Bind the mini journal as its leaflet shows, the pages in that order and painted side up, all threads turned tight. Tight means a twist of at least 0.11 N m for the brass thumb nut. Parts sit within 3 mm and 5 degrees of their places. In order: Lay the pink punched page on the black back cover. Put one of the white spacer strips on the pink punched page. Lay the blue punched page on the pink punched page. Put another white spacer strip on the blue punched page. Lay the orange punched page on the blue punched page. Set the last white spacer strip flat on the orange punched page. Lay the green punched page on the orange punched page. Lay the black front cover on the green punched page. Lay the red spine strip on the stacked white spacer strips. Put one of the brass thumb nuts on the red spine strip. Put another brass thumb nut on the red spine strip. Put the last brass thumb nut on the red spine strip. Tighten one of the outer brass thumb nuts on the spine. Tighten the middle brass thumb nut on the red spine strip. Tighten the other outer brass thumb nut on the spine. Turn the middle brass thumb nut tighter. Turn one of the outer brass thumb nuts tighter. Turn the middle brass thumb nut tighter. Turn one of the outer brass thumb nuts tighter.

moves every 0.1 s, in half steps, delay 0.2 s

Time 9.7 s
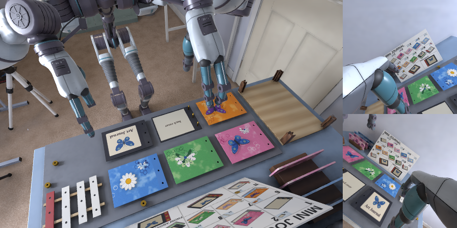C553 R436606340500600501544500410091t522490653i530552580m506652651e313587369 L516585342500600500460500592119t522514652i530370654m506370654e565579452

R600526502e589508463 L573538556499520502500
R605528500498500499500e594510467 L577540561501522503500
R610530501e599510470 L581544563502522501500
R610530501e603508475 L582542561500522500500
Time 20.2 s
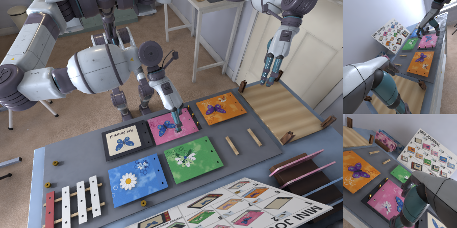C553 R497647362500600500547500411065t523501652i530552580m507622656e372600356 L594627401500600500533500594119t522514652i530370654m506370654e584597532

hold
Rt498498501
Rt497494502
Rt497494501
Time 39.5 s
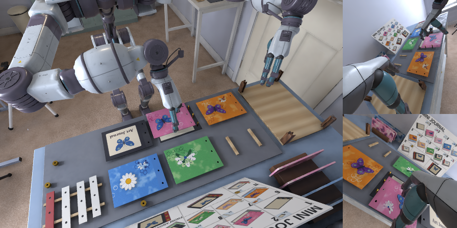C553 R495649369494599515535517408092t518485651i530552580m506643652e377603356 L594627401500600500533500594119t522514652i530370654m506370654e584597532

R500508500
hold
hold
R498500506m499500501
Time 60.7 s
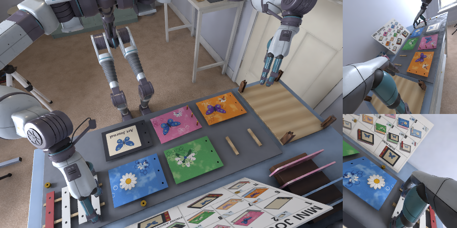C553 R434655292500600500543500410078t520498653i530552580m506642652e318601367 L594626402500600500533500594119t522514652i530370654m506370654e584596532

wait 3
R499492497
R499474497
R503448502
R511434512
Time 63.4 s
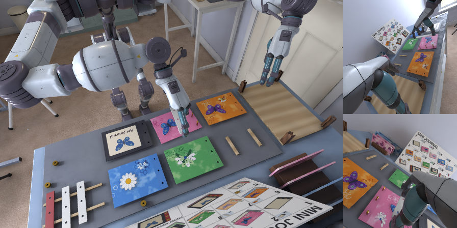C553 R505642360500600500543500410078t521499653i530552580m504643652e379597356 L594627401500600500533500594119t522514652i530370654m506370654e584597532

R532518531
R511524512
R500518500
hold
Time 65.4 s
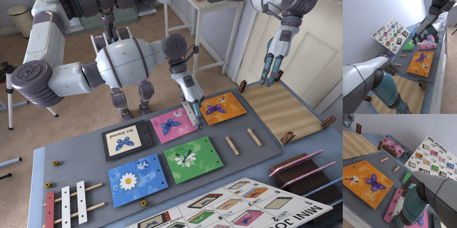C553 R516647370498600499546500411078t521499653i530552580m504643652e394599358 L594627401500600500533500594119t522514652i530370654m506370654e584597532

R504502505499496502500
hold
R503500502499496502500
R503502502
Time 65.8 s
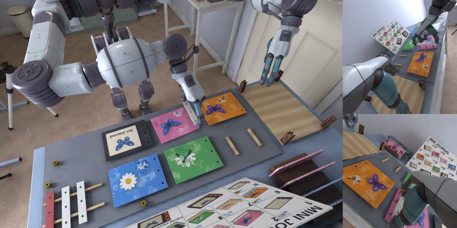C553 R516647370498600499549500413078t521499653i530552580m504643652e394599358 L594627401500600500533500594119t522514652i530370654m506370654e584597532

R505502503501496503500
R505502503
R503502502500496500500
R502504501500496500500
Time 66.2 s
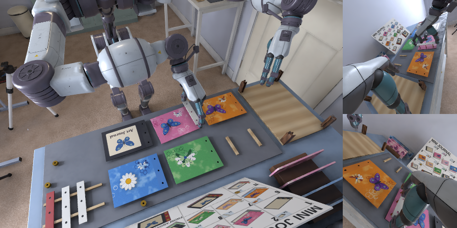C553 R517648371496600499551501414078t521499653i530552580m504643652e395599359 L594627401500600500533500594119t522514652i530370654m506370654e584597532

R502506501
R502506501
R500508500
R500508500
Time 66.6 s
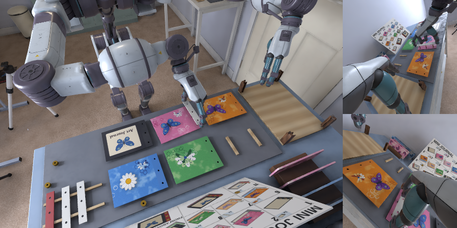C553 R518648371496600499553501415078t521499653i530552580m504643652e395599359 L594627401500600500533500594119t522514652i530370654m506370654e584597532

R499508502
R499510502
R500512500e500498500
R500512500
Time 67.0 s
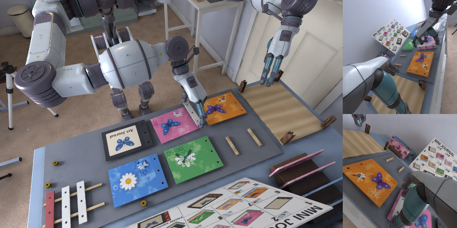C553 R518650371496600499553501415078t521499653i530552580m504643652e395600359 L594627401500600500533500594119t522514652i530370654m506370654e584597532

R500510500
R500512500
R501512498
R500512500
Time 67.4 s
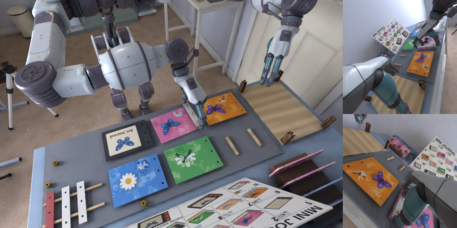C553 R518652372496600499553501415078t521499653i530552580m504643652e395601359 L594627401500600500533500594119t522514652i530370654m506370654e584596532

R500510500
R500508500
hold
hold
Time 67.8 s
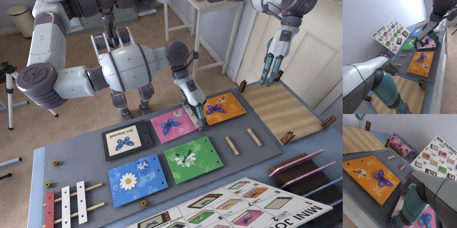C553 R518655371496600499553501415078t521499653i530552580m504643652e395602359 L594627401500600500533500594119t522514652i530370654m506370654e584596532

hold
Rt496499501m500512496
Rt496505502m500515494
Rt496505502m500518492
Rm500509496
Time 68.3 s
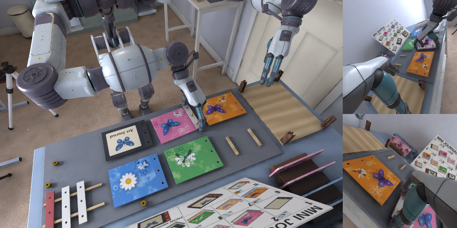C553 R518655371496600499553501415080t520500654i530552580m504648651e395603359 L594627401500600500533500594119t522514652i530370654m506370654e584596532

Rt497498499m500497502
Rt496487496m500492505
Rt495479493m500492504
Rt496478493
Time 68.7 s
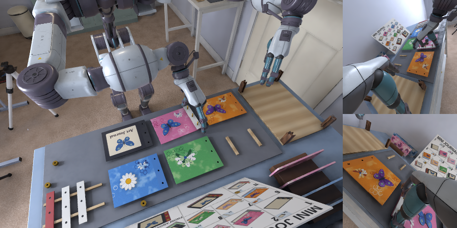C553 R518655372496600499553501415083t518501655i530552580m504657647e395603359 L594627401500600500533500594119t522514652i530370654m506370654e584596532

Rt499492498
Rt501504502m501500500
Rt502510504
Rt501509503
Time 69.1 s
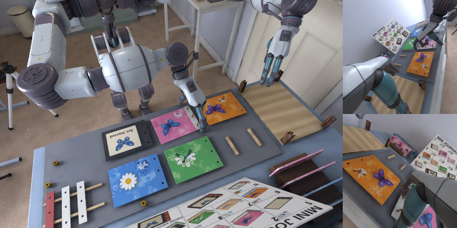C553 R518655371496600499553501415101t514481649i530552580m504652650e395603359 L594627401500600500533500594119t522514652i530370654m506370654e584596532

R500498500
R500482500
R498464499m501500501
R494444491m501500500e492466494
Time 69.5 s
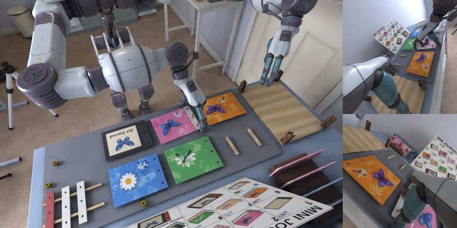C553 R518655371496600499553501415091t515490652i530552580m505652650e395603359 L594627401500600500533500594119t522514652i530370654m506370654e584596532

R483436479500502500500
R463452454500504500500
R444480429500506500500e434490487
R432500414503508499500e420498487
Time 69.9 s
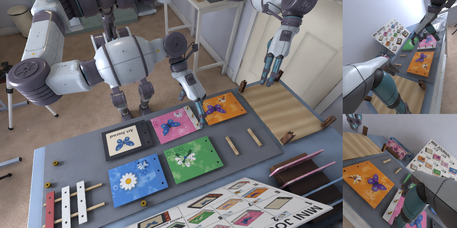C553 R516643368496600498552501415090t515491653i530552580m506652650e393597358 L594627401500600500533500594119t522514652i530370654m506370654e584596532

R431502413503508499500e417500491
R432500414501506498500e420500495
R433498417500506500500e423500497
R433500417501508498500e431502500
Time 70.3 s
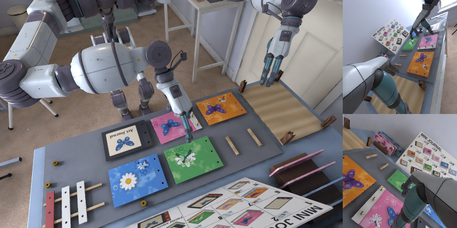C553 R502642351497600500548501412091t515491653i530552580m506652650e378596356 L594627401500600500533500594119t522514652i530370654m506370654e584597532

R434502415501508498500e430502501
R432500414501506498500e433500503
R431500416500506500500e436500506
R431500416499508497500e442502507
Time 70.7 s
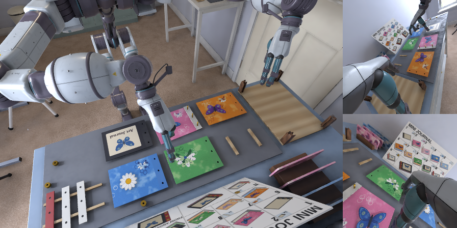C553 R488642333498600501543502410091t515491653i530552580m506652650e363596355 L594627401500600500533500594119t522514652i530370654m506370654e584597532

R433502417499508497500e442498507
R434502415501508498500
R438504420500506500500
R452522439500504500500
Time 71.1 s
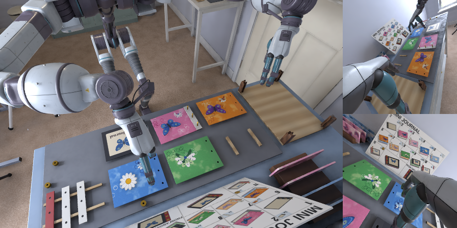C553 R473642316499600501539501408091t515491653i530552580m506652650e350596357 L594627401500600500533500594119t522514652i530370654m506370654e584596532

R468540462
R485544483498502499500
R496534495e496510502
R502518501
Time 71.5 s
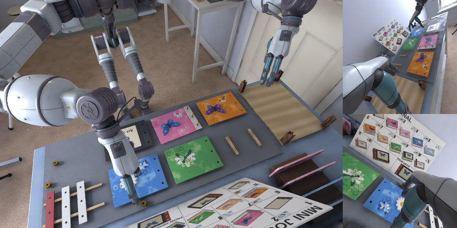C553 R464648304499600502536502407091t515491653i530552580m506652650e343598358 L594626401500600500533500594119t522514652i530370654m506370654e584597532

hold
R500502500
hold
hold
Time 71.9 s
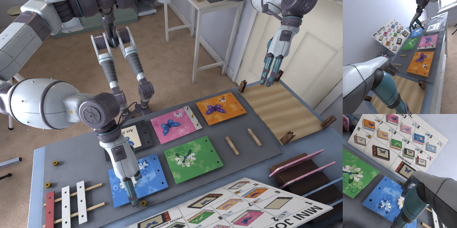C553 R464651304500600501536501407091t515491653i530552580m506652650e342600359 L594627401500600500533500594119t522514652i530370654m506370654e584596532

hold
R498508499
R498516496500502500500
R499518497
R504514501
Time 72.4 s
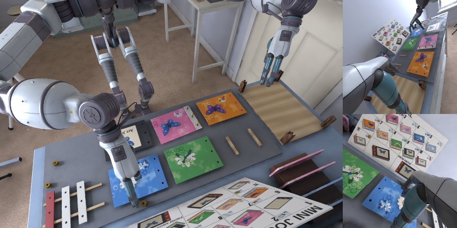C553 R464652304500600501536501407091t515491653i530552580m506652650e342600359 L594627401500600500533500594119t522514652i530370654m506370654e584596532

R509510504
R513508506
R509508504
R504510501
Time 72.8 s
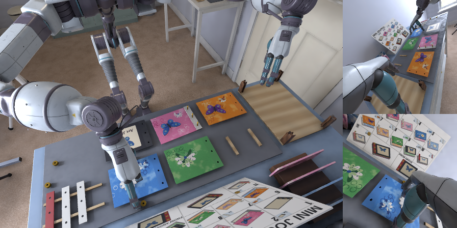C553 R465655304500600501535501406090t515491653i530552580m506652650e343602359 L594627401500600500533500594119t522514652i530370654m506370654e584596532

R502510501
Rt502502501m500500501
Rt502503501
Rt503503501m500499502
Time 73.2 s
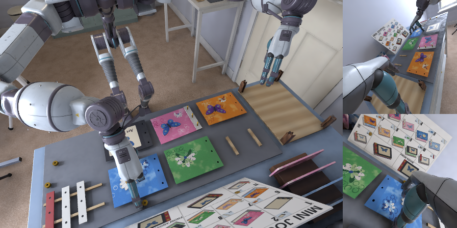C553 R466656304500600501535501406091t514491652i530552580m506652650e344602358 L594626402500600500533500594119t522514652i530370654m506370654e584596532

Rm501499501
R501512498t504503501
R501514498
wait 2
Rt505508500m500489503
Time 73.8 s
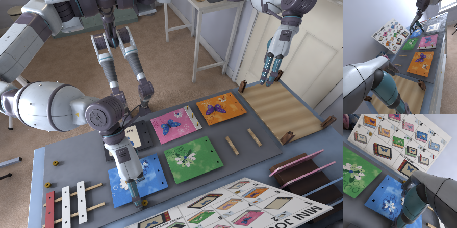C553 R466655304500600500535500406091t515491652i530552580m506652651e344603358 L594626402500600500533500594119t522514652i530370654m506370654e584596532

Rt505507500
hold
Rm500492503
Rt502503500m500493502
R500516500t502502500m500494502
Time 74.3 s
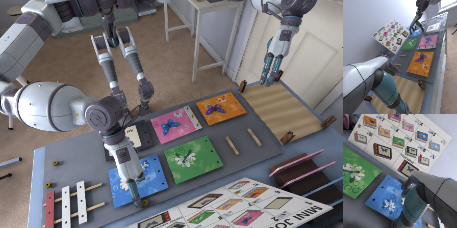C553 R466655304500600501535501406087t517493652i530552580m506649651e344602358 L594626402500600500533500594119t522514652i530370654m506370654e584596532

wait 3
R500502500
R500486500
R502458501t502503500m500494502e502474497
R504436508t501502500m500497501e503462495
R516442534
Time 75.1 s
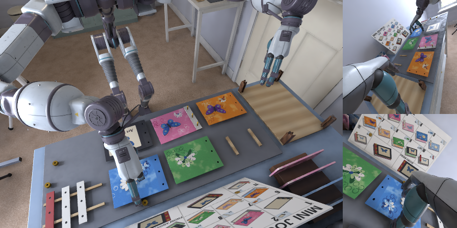C553 R466654304499600501535501406082t519495652i530552580m506644653e344602358 L594627401500600500533500594119t522514652i530370654m506370654e584597532

R516472534
R511494517m500499500
hold
hold
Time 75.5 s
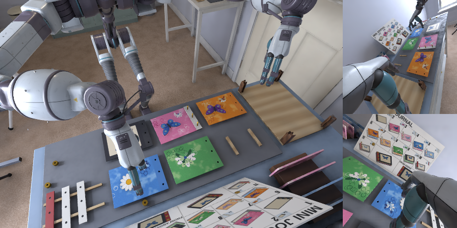C553 R469644309500600501535501406080t519497652i530552580m506642654e345597358 L594626402500600500533500594119t522514652i530370654m506370654e584597532

hold
hold
R496508495
R493518488
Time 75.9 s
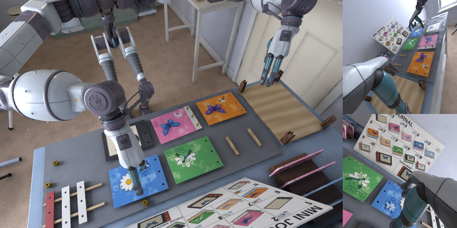C553 R469644309500600501535501406080t520497652i530552580m506641654e346597357 L594627401500600500533500594119t522514652i530370654m506370654e584597532

R489526483
R488528482
R488524485
R493516488500498500500
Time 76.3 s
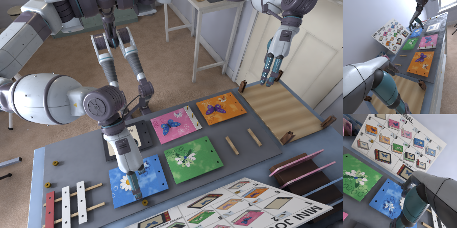C553 R467648307500600501535501406080t520497652i530552580m506641654e345598358 L594627401500600500533500594119t522514652i530370654m506370654e584597532

R497508493
hold
hold
hold
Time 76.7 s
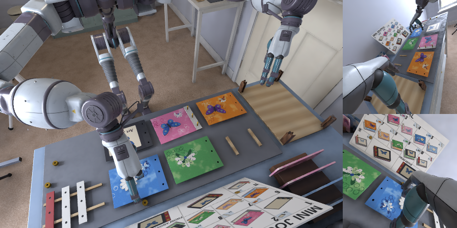C553 R466651305499600501536501407080t520497652i530552580m506641654e344600358 L594627401500600500533500594119t522514652i530370654m506370654e584597532

Rt498499502m500510497
hold
Rt498498502
Rt499496500
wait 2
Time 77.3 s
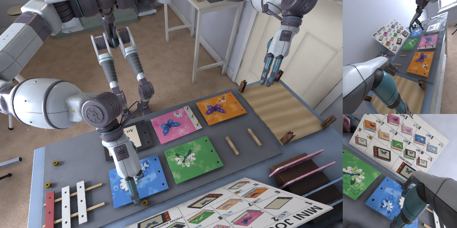C553 R466651305499600501536501407086t518495654i530552580m505651651e344600358 L594627401500600500533500594119t522514652i530370654m506370654e584597532

hold
hold
hold
R498506496500502500500
R497510493500504500500
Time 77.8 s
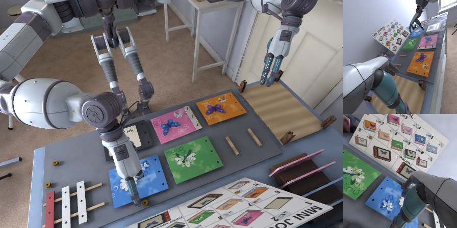C553 R466651305500600501536501407090t517491653i530552580m505651651e344600358 L594627401500600500533500594119t522514652i530370654m506370654e584597532

R499514494500504500500
R501514498
R504512501
R506510502
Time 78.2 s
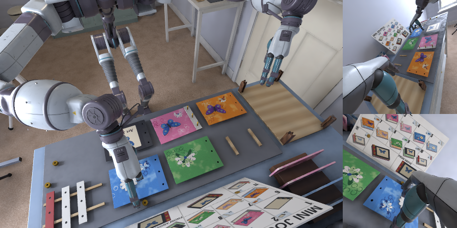C553 R466653304500600501534501406090t517491653i530552580m505651651e344601358 L594627401500600500533500594119t522514652i530370654m506370654e584597532

R506510502
R503510502
R500506500
R500506500m501501500
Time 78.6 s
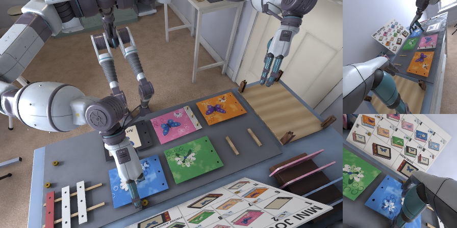C553 R466655304499600501534501406090t517491653i530552580m505651651e345602358 L594627401500600500533500594119t522514652i530370654m506370654e584597532

hold
Rm501501500
Rm501501500
R500508500t501500500
R500512500m501500500e497498501
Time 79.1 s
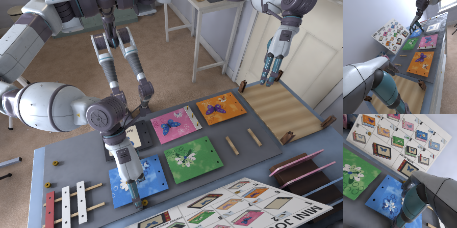C553 R467655304500600501533501406090t517491653i530552580m506652650e345603358 L594627401500600500533500594119t522514652i530370654m506370654e584597532

hold
Rm499499500
Rm499498501
Rt501501501m499497501
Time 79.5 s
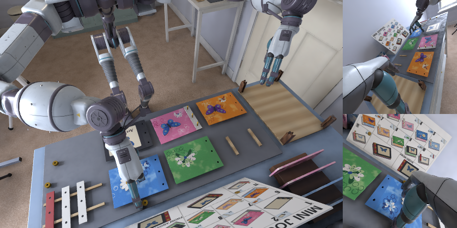C553 R466655304500600501533501406091t517491653i530552580m506653650e345602358 L594626402500600500533500594119t522514652i530370654m506370654e584597532

Rt503509502m499488504
Rt504509501m500485505
hold
Rt503505500m500489504
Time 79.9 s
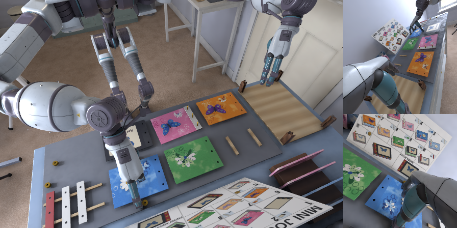C553 R467655304500600501534501406090t517492653i530552580m505651650e345602358 L594626402500600500533500594119t522514652i530370654m506370654e584597532

Rt501503500m500493502
Rm500495502
Rt501503500m500496501
hold
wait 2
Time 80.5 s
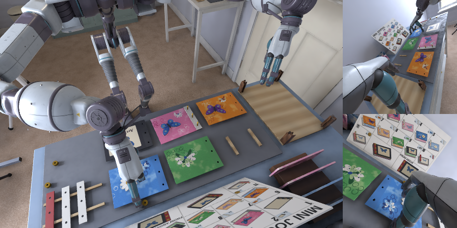C553 R467655304500600500534500406086t518493652i530552580m505648652e345602358 L594626402500600500533500594119t522514652i530370654m506370654e584597532

R500500500
R500482500
R502456501t501502500m500494502
R504436508e502468497
R516446534500498500500
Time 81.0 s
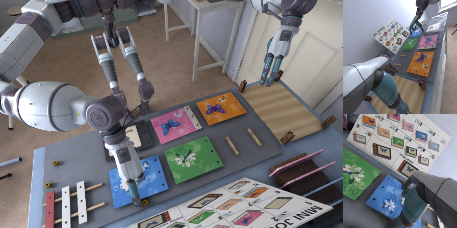C553 R467654304499600501534501406082t519495652i530552580m505645652e345601358 L594627401500600500533500594119t522514652i530370654m506370654e584597532

R517472535m500499500
hold
R502502501
hold
